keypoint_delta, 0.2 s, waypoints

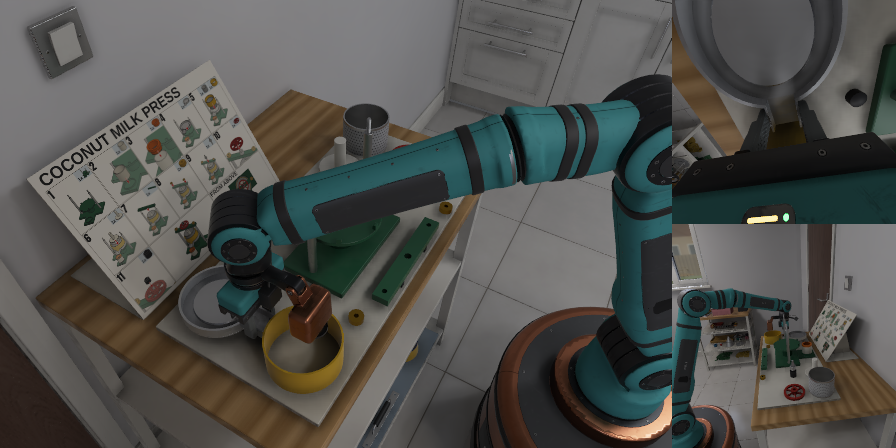R -128 748 499, 1 100 -1, 51 0 86, 40. Camera 792, 0 72 69, 100 0 0

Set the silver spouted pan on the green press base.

R501436499503499510493499493
